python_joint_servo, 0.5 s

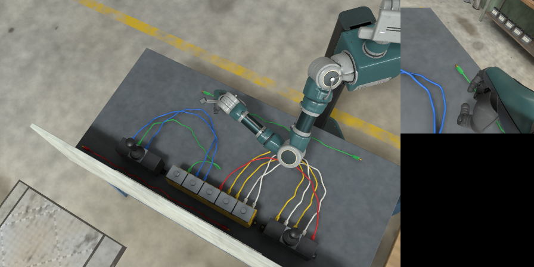R joints 38 24 125 113 -59 -70 53, -117 -549 89, 4 -27 -96, -97 23 -10, 13, tips 17 27 106, 17 67 108, 6 44 74, -10 40 66, -21 39 59. Torso joints 782. Base. Camera 695 -678 1760, -39 2 -92, 24 97 -9
arm.servo_j([0.664, 0.424, 2.180, 1.965, -1.033, -1.230, 0.921])
arm.gripper.move(0.013)
arm.move_thumb(0.017, 0.027, 0.106)
arm.move_index(0.017, 0.067, 0.108)
arm.move_middle(0.006, 0.044, 0.074)
arm.move_ring(-0.010, 0.040, 0.066)
arm.move_little(-0.021, 0.039, 0.059)
torso.move(0.782)
base.move(0.000, 0.000, 0.000)

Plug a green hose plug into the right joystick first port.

arm.servo_j([0.485, 0.577, 2.396, 1.707, -1.208, -1.180, 1.261])
arm.move_thumb(0.017, 0.026, 0.106)
arm.move_index(0.017, 0.066, 0.108)
arm.move_ring(-0.010, 0.041, 0.065)
torso.move(0.781)
